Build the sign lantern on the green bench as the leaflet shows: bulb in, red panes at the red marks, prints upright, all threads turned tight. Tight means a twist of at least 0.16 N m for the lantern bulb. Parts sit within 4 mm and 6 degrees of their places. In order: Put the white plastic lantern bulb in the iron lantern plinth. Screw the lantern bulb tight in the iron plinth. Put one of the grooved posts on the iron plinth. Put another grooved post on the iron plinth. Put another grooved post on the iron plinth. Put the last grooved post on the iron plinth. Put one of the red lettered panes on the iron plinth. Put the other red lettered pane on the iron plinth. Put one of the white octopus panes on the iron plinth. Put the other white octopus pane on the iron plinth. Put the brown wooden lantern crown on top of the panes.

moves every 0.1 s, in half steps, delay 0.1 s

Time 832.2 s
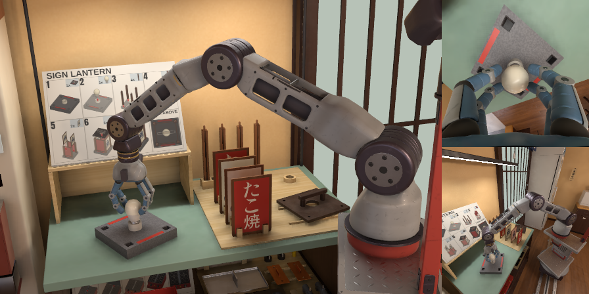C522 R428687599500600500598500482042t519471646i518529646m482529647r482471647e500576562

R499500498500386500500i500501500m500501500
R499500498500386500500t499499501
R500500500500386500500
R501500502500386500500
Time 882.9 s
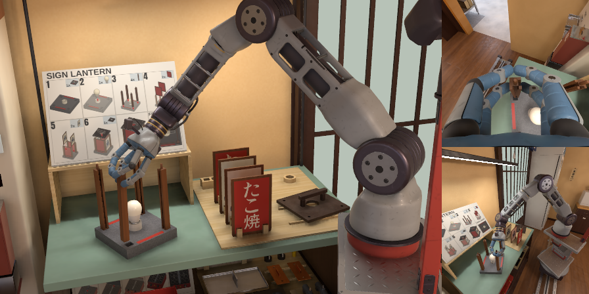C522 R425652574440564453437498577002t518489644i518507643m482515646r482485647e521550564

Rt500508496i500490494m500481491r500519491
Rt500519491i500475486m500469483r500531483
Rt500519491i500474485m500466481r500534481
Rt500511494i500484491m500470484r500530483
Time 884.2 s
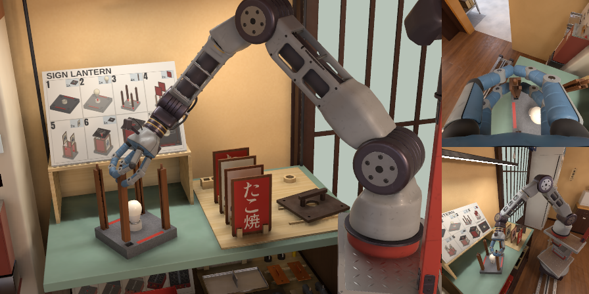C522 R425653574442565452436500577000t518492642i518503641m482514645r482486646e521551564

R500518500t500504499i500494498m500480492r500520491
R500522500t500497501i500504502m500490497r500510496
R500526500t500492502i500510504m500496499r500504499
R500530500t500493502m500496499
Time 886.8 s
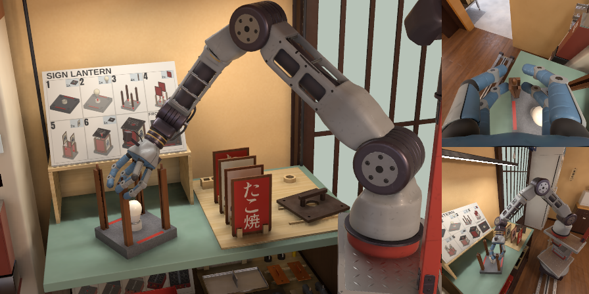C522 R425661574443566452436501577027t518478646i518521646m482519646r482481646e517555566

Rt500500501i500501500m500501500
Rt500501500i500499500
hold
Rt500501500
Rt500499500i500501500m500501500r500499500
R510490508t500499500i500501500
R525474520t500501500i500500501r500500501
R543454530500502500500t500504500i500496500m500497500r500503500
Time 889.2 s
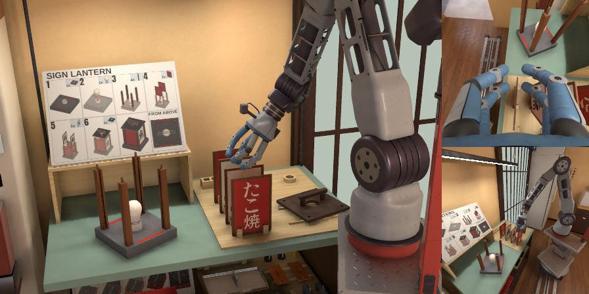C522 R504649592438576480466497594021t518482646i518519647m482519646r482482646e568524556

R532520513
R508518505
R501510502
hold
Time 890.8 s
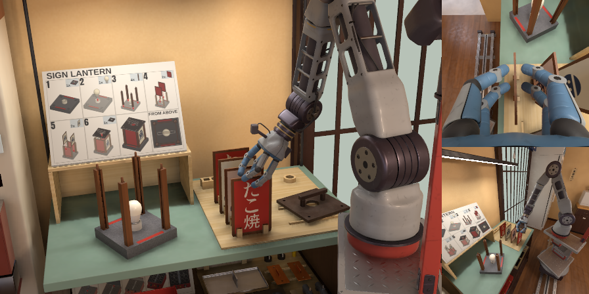C522 R511666595438578486475498597018t518483646i518517647m482517647r482483647e565531569

R497510499t500504500i500495500m500495500r500505500
R500500500502502499500t500504500i500495500m500495500r500505500
Rt500504500i500495500m500495500r500505500
Rt500504500i500495500m500495500r500505500
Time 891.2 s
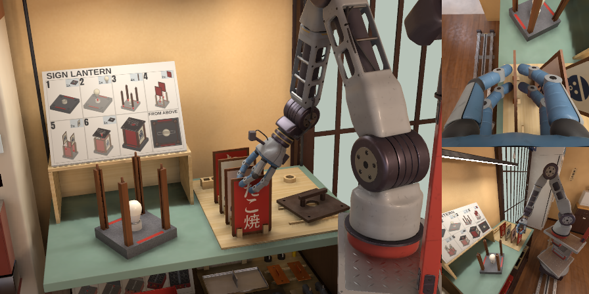C522 R510670595438578486475497597008t518488646i518512647m482512647r482488647e562533572

Rt500504500i500495500m500495500r500505500
Rt500501500i500498499m500498499r500502499
Rt500506497i500490495m500490495r500510495
Rt500512494i500481490m500482490r500518490
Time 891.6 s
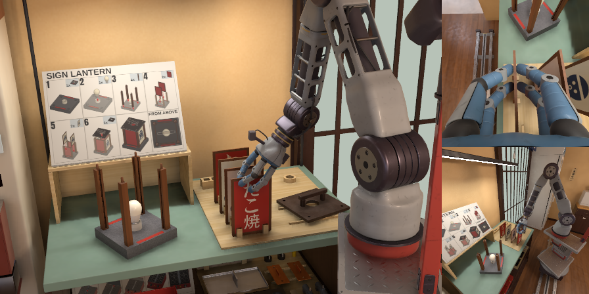C522 R510669595439578487476497597001t518491647i518508647m482509647r482491647e563532572

Rt500515492i500477487m500477487r500523487
Ri500478488m500478488r500522488
hold
R500496500
R499474498
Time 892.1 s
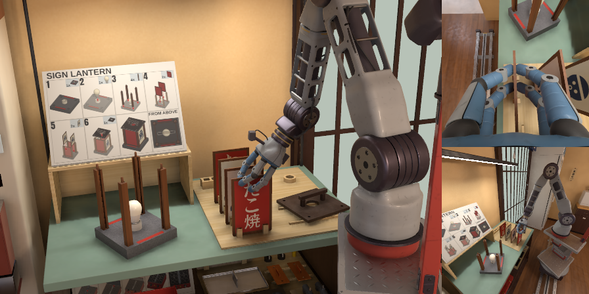C522 R510670595439578487476497597000t518492646i518507646m482507646r482493646e563532572

R499452498
R497446495
R490450495
R468442487
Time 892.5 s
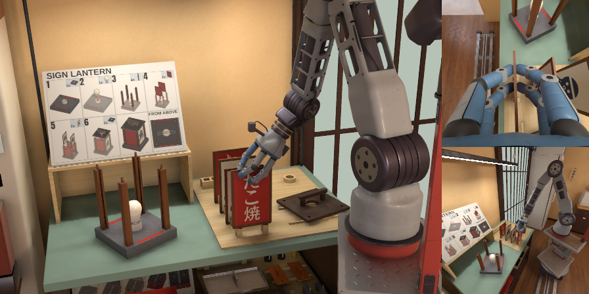C522 R510662594439578487476497597000t518492646i518507646m482507646r482493646e565528565

R447432479498498501500
R431426473
R423424476498496501500
R417422477500488500500
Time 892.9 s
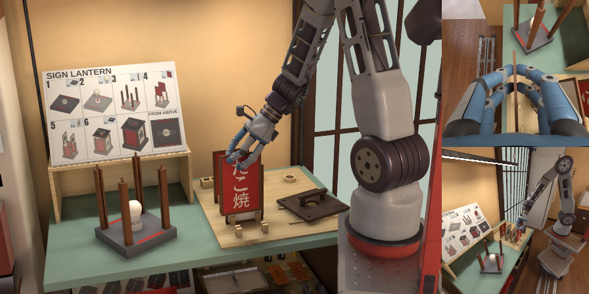C522 R500649591439578487475497597000t518492646i518507646m482507646r482493646e567523552

R413424479500480500500
R412426480498478501500
R409428484497478499500
R407432488497478499500
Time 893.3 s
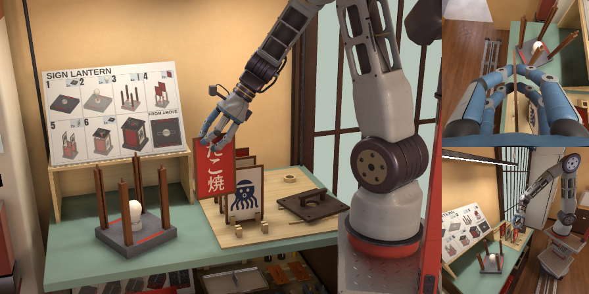C522 R483633586441578480465497594000t518492646i518507646m482507646r482493646e565521545

R405434489498478501500
R402438491498478501500
R400440492498478501500
R396446497498478501500
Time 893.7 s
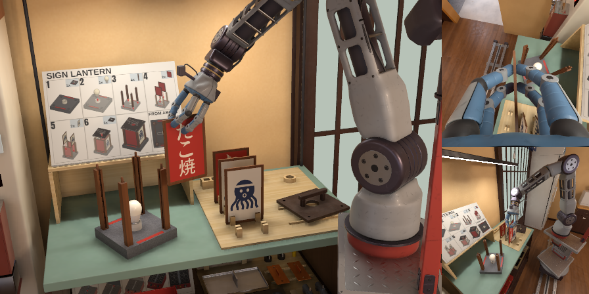C522 R466621584445578471452499588000t518492646i518507646m482507646r482493646e558523546

R397450502498478501500
R404462506498480501500
R419474507498484501500
R447494506499490503500
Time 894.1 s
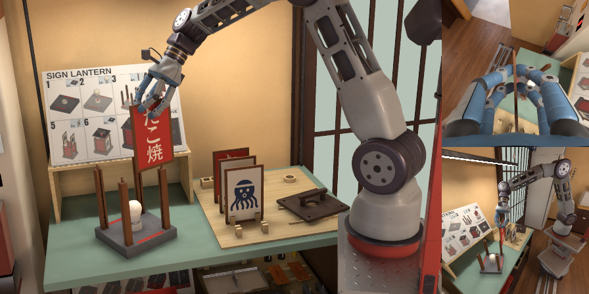C522 R445610583451578462439500579000t518492646i518507646m482507646r482493646e544530552

R474512504501494502500
R494512502
hold
hold
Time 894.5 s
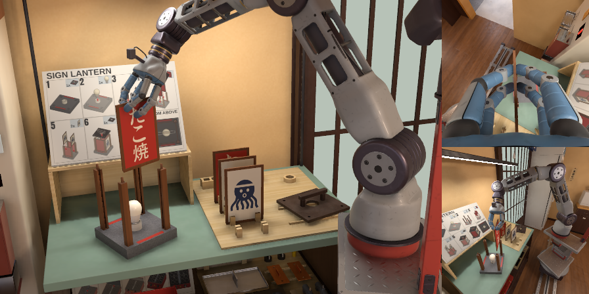C522 R435610584453578459433500575000t518492646i518507646m482507646r482493646e538535556

hold
R501504502498502501500
R502508503
R502514503
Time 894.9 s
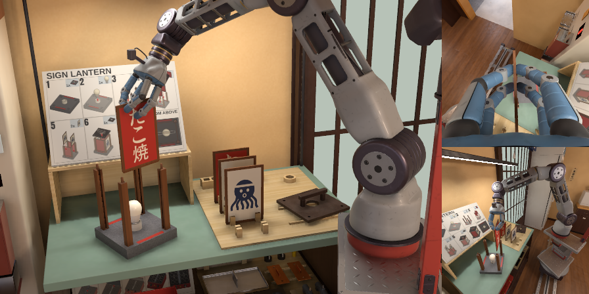C522 R436610584452577458434500575000t518492646i518507646m482507646r482493646e538534556

R501516502
R500520500
R502524499
R502528499
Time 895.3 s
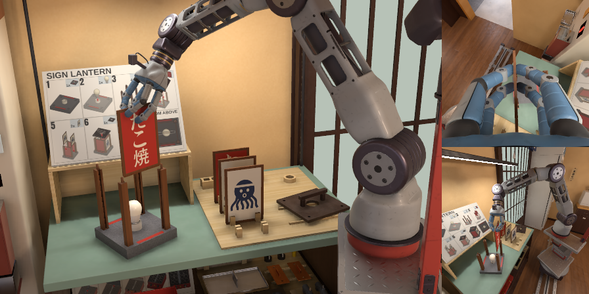C522 R436613584452577458434500575000t518492646i518507646m482507646r482493646e537535556

R500530500
R500524500
R500514500
R500504500
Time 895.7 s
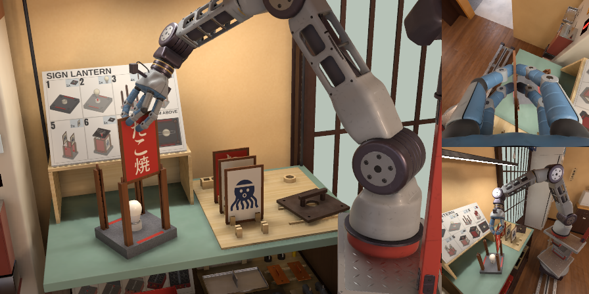C522 R436619584452577458434500575000t518492646i518507646m482507646r482493646e536536557

hold
R500500500
hold
R500502500
R500512500
R500524500
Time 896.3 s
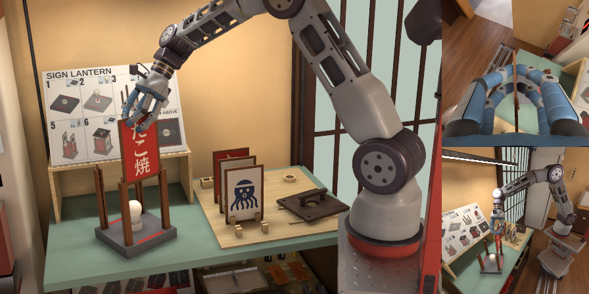C522 R436620584452577458434500575000t518492646i518507646m482507646r482493646e536536557

R500530500500498500500
R500534500
R500556500
R500582500
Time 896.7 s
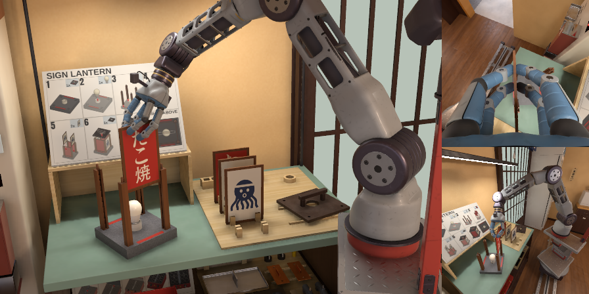C522 R436626584452577458433500575000t518492646i518507646m482507646r482493646e534538559

R500596500
R500596500
R500590500
R502586499t500514492m500479489r500521489
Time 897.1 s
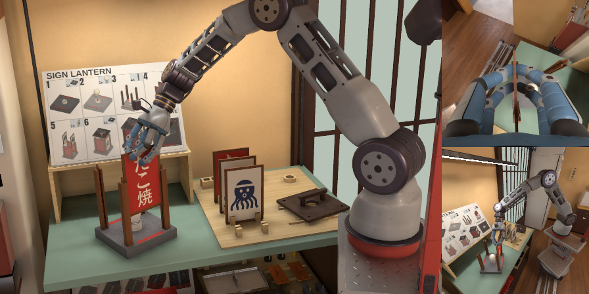C522 R436643584453577458433500574000t518492646i518507646m482507646r482493646e529543563

R500572500
R500560500
R501542502
R500528500
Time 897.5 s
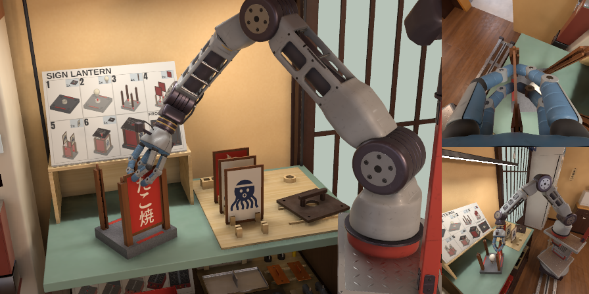C522 R436660584453577458433500574000t518493645i518507646m482507646r482493646e524550567

R500514500
R500510500
hold
hold
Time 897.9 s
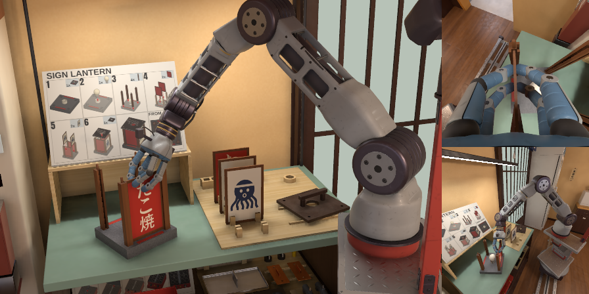C522 R436663584453577458433500575000t518493645i518507646m482507646r482493646e522552568

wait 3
R500500500t500507497i500489495m500489495r500511495
Rt500500501i500499500m500499500r500501500
Rt500499500i500501500m500501500r500499500
hold
